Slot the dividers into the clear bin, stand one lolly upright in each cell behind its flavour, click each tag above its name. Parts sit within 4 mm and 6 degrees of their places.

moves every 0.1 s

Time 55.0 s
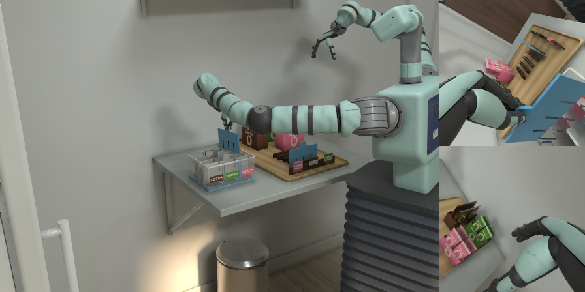C520 R605574724501600500430501571081t513490603i518589604m503590605e692554714 L503626656492598521417505445000t513469605i521457606m506456606e528599579

L501505499
L501506499
L501506499
L501505500
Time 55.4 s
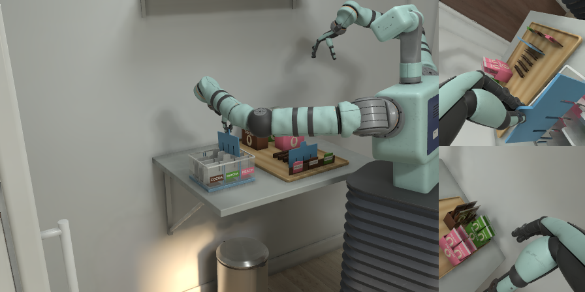C520 R605574724501600500430501571081t513490603i518589604m503590605e692554714 L503629656492597521417505444000t513469605i521457606m506456606e528601579

L501503500
L501500499
hold
hold
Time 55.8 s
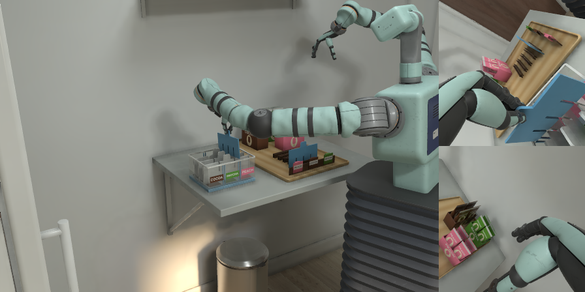C520 R605574724501600500430501571081t513490603i518589604m503590605e692554714 L503631656492597521417505444000t513469605i521457606m506456606e528601579

L500499500500501500500
hold
L501501498502500501500
L503504494505500503500
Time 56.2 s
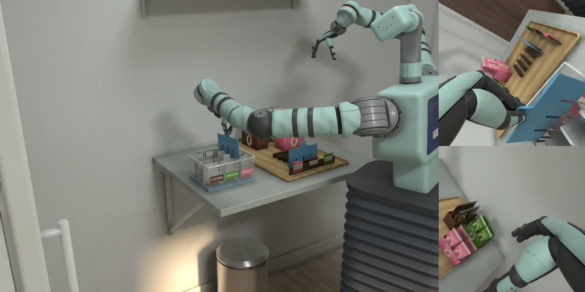C520 R605574724501600500430501571081t513490603i518589604m503590605e692554714 L503632656491597523417505445000t513469605i521457606m506456606e528602579

L504505492507500503500
L504503492506500503500
L503501495504500502500
hold
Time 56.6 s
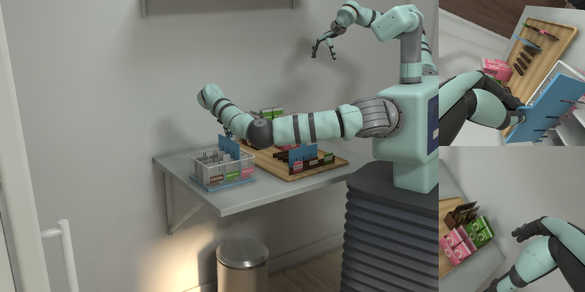C520 R605574724501600500430501571081t513490603i518589604m503590605e692554714 L504633654487594530416506445000t513469605i521457606m506456606e527606571

hold
hold
L501508499
L501518498
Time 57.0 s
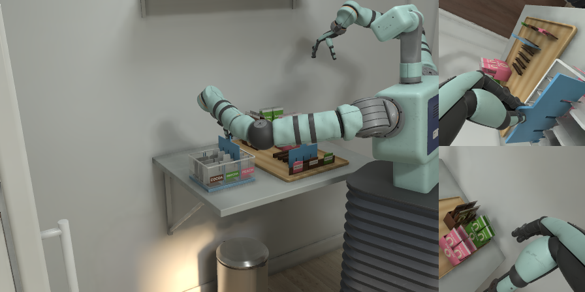C520 R605574724501600500430501571081t513490603i518589604m503590605e692554714 L504636654487595530416506445000t513469605i521457606m506456606e527607571

L501525498
L501528498
L501525499
L501518499t502491498i499501500m499503499
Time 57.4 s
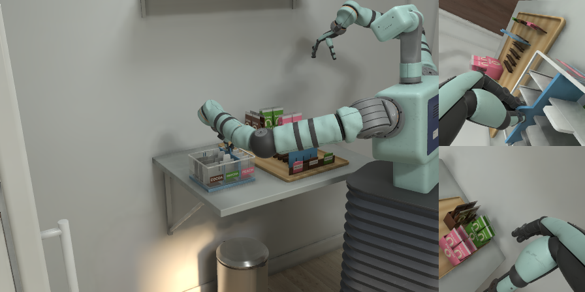C520 R605574724501600500430501571081t513490603i518589604m503590605e692554714 L504648654487595530416506445000t513469605i521457606m506456606e529614571

L501508499t501497499i500501500m500501499
Lt500501500i500499500m500499500
Lt500502500
Lt500502500i500498501m500498500
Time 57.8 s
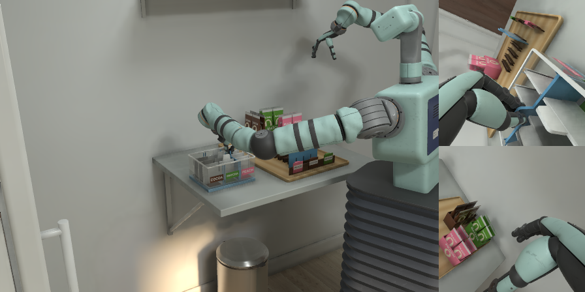C520 R605574724501600500430501571081t513490603i518589604m503590605e692554714 L504650654487595530416506445003t513471605i520457606m506454606e529615571

Lt500502500i500495501m500497500
L501499499t500505499i500491500m500494500
Lt500504499i500488500m500494499
Lt500502499i500494499
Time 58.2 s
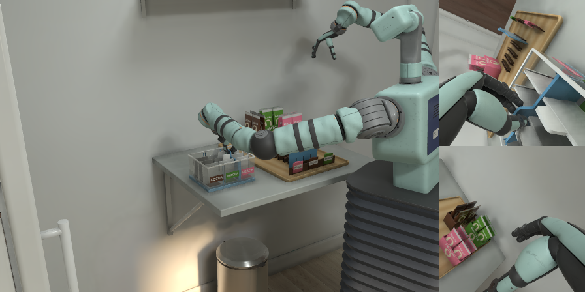C520 R605574724501600500430501571081t513490603i518589604m503590605e692554714 L504650654487595530416506445014t513474605i520447606m506449605e529615570

Lm500498500
L501497499t500499500i500501499
L501494499
L501491499i500501500
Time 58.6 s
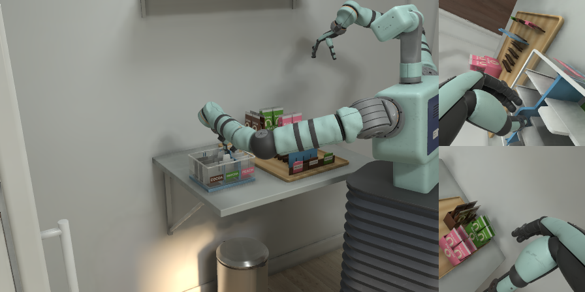C520 R605574724501600500430501571081t513490603i518589604m503590605e692554714 L504648654487595530416506445014t513474604i520447605m506447606e529615570

L501493499
L501496499
hold
hold
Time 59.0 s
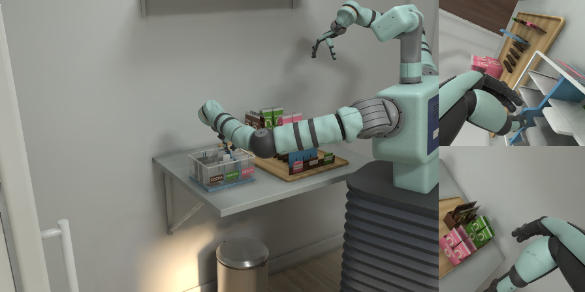C520 R605574724501600500430501571081t513490603i518589604m503590605e692554714 L504647654487595530416506445013t513474604i520448605m506447606e529614570

L505493500500498500500
L510487502500495500500
L518483504500491500500
L526482507500486500500
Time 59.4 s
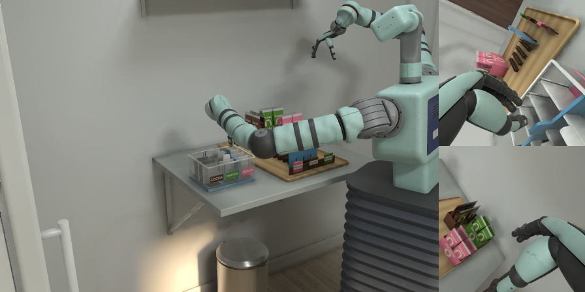C520 R605574724501600500430501571081t513490603i518589604m503590605e692554714 L509642656483595528423505436013t513474604i520448605m506447606e528613567

L535485510500481500500
L543490513500476500500
L549495515500473499500
L554498517500471499500
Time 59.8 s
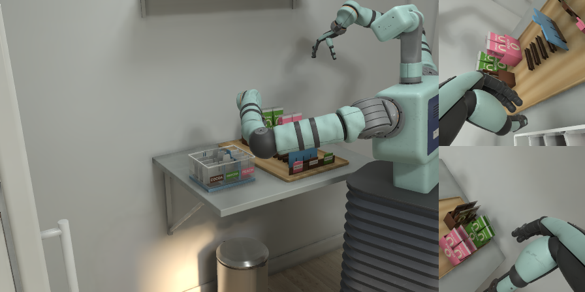C520 R605574724501600500430501571081t513490603i518589604m503590605e692554714 L528639662474595519452504412013t513474604i520448605m506448606e527611563

L556499518500470499500
L556498518501469499500
L555498518501468499500
L554498518501468499500
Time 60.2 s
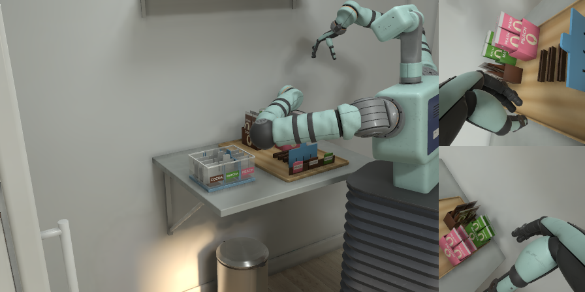C520 R605574724501600500430501571081t513490603i518589604m503590605e692554714 L552639671469595505498505400013t513474604i520448605m506448606e529609578

L553498517500469499500
L550499516500471499500e532494562
L543504513500475500500
L535510510501479501500
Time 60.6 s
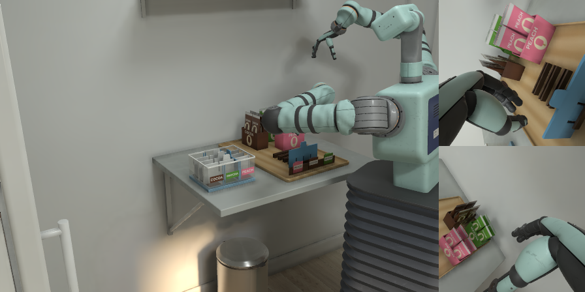C520 R605574724501600500430501571081t513490603i518589604m503590605e692554714 L573641679469595492538505407013t513473604i520448605m506448606e541607605

L526514507501484500500
L518514504500489499500
L509509501500494499500
L503502499
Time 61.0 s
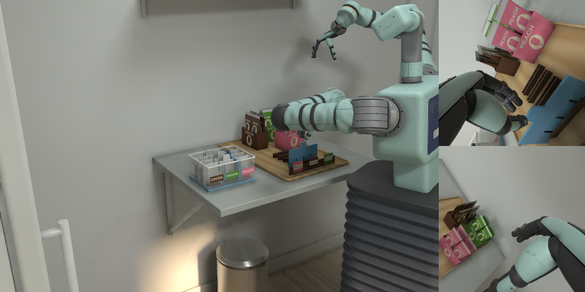C520 R605574724501600500430501571081t513490603i518589604m503590605e692554714 L579646681471595488551505414013t513473604i520448605m506448606e549607614

hold
hold
L500498499
hold
L500502499
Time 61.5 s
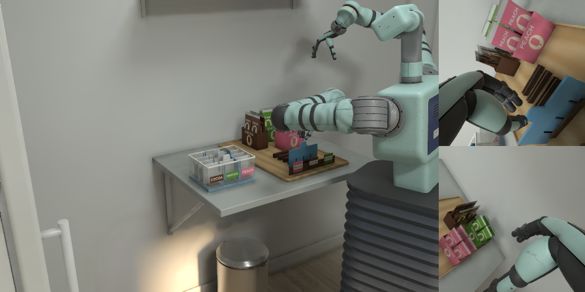C520 R605574724501600500430501571081t513490603i518589604m503590605e692554714 L579646681471595488550505414013t513473604i520448605m506448606e549607615

L500509498
L500513498t500495500i500505500m500506500
L500512498
L500508498t500495500i500506500m500506500
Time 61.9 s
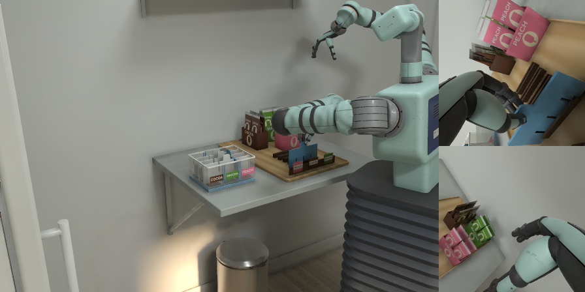C520 R605574724501600500430501571081t513490603i518589604m503590605e692554714 L579652681471595488550505414005t513470605i520452606m506452606e550611614

L500503499t500495500i500506500m500506500
Lt500496500i500506500m500505500
Lt500498499i499502499m499502499
Lt501494497i498502498m499502497
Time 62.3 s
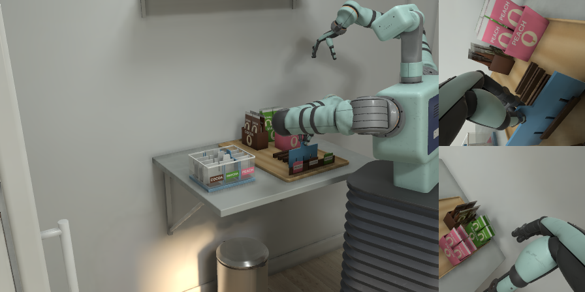C520 R605574724501600500430501571081t513490603i518589604m503590605e692554714 L579653681471595488550505414001t512469605i520456606m505455606e550611614

Lt501492497i498502498
Lt501490497i499504498m500504498
Lm500505499
L500498498t501492498
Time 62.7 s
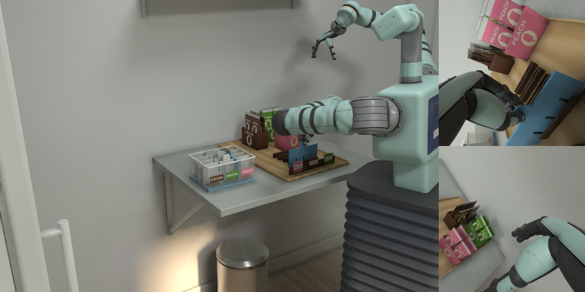C520 R605574724501600500430501571081t513490603i518589604m503590605e692554714 L579653681471595488550505414000t512468604i520455606m506455606e550611614

L499498498
L499498498
hold
hold
L499498497 B500500499
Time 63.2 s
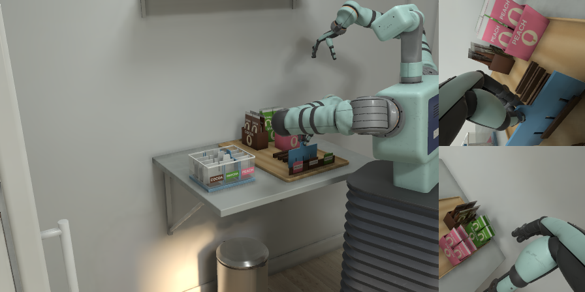C520 R605574724501600500430501571081t513490603i518589604m503590605e692554714 L579653681471595488550505414000t512468605i520455606m506455606e549611614

L497498496500499500500 B500500496
L495499494500498500500 B500500492
L493499492501498500500 B500500488
L491498491501497500500 B500500484
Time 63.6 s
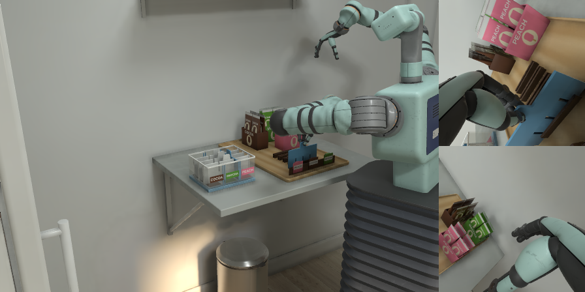C520 R609574725501600500432501573081t513490603i518589604m503590605e695554713 L579653681471595489550505414000t512468605i520455606m506455606e548611614

L489498490500496500500 B500500482
L488498489500496500500 B500500481
L488499489500496500500 B500500480
L488499489500496500500 B500500480
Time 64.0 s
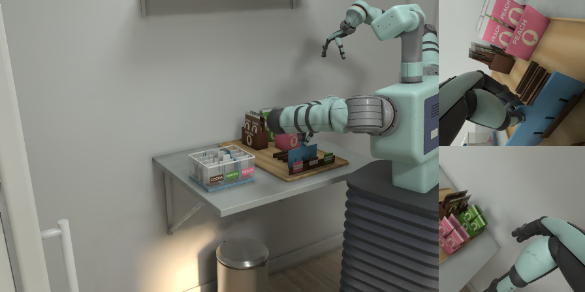C520 R617574728501600500436501577081t513490603i518589604m503590605e702554711 L579653681471595489550505414000t512468605i520455606m506455606e546611617

L489498490500496501500 B500500482
L491498491500497501500 B500500485
L493498493500497500500 B500500488
L495499495 B500500492
